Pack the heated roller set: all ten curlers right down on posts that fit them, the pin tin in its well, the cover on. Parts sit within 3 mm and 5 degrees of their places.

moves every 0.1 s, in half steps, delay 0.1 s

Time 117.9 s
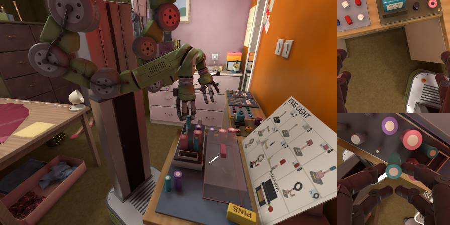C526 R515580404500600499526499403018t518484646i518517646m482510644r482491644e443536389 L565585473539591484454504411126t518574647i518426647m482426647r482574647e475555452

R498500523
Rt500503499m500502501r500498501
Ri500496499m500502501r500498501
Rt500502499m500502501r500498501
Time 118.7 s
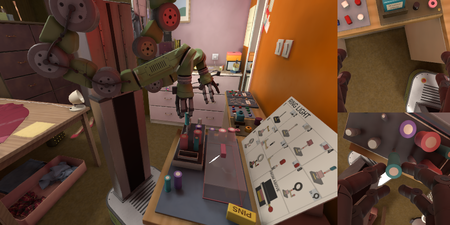C526 R515582409500600500524500403019t518483647i518518647m482514646r482486646e443537389 L565585473539591484454504411126t518574647i518426647m482426647r482574647e475555453

R500532498t500504499
R500546498i500494498m500498499r500502499
R500556500t500506498i500492498m500497499r500504499
R500548500i500491497m500496499
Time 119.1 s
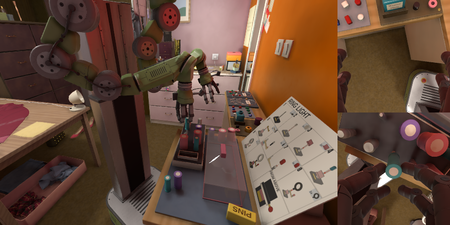C526 R515589409500600500524500403018t518483647i518518647m482513645r482487645e442540389 L565585473539591484454504411126t518574647i518426647m482426647r482574647e475555453

R498532500t500504498i500494498m500498499r500502499
R498516500t500501499i500499499m500501500r500499500
Rt500499500i500501500m500503501r500497501
Rt500498500i500502500m500504501r500496501
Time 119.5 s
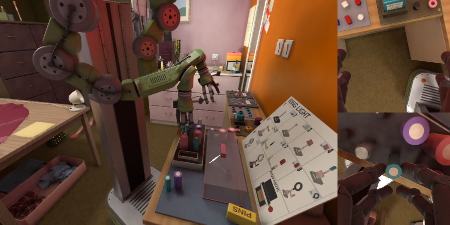C526 R516597409500600500524500403019t518483646i518518647m482511644r482490644e442543389 L565585473539591484454504411126t518574647i518426647m482426647r482574647e475555453

Rt500498500i500502500m500504500r500496500
Rt500497500i500503500m500504500r500496500
Rt500494500i500506500m500508501r500492501
Rt500494500m500509501r500490501
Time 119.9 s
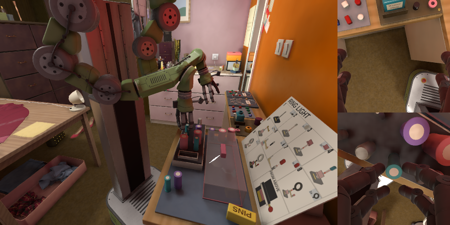C526 R516597409500600500524500403025t518480646i518521647m482516645r482485645e442543389 L565585473539591484454504411126t518574647i518426647m482426647r482574647e475555453

Ri500504500m500508501r500491501
Rm500505501
Rr500497501
hold
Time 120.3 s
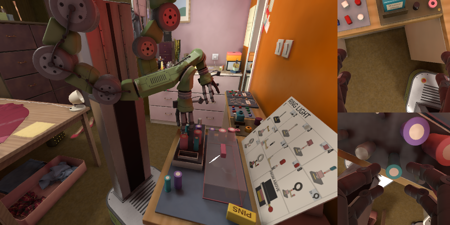C526 R515597409500600500524500403035t518475646i518526647m482525646r482474647e442543389 L565585473539591484454504411126t518574647i518426647m482426647r482574647e475555453

Rm500501500
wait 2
R498480499e502502500
R497460497t500498500i500502500m500502500r500499500e502492500 Le500504500
R497442480499506494500
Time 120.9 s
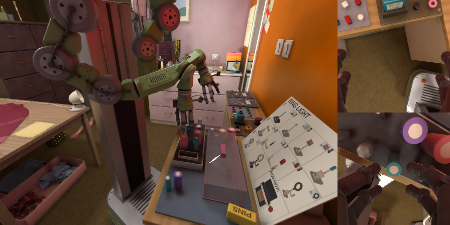C526 R515593409500600500524500403036t518474646i518526647m482526646r482474647e442542389 L565585473539591484454504411126t518574647i518426647m482426647r482574647e476555453

R495434458498512490500i500501500
R491462430497518488500
R487500408496520484500
R485520401496522483500
